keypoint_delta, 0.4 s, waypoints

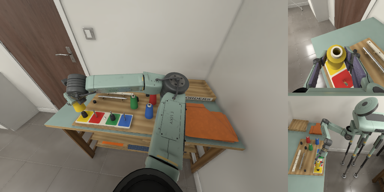R -389 370 403, -59 69 42, 57 -2 82, 48. Base. Camera 1311, 0 64 77, 100 0 0

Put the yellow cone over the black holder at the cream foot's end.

R500561499505500508495500493 B499500500
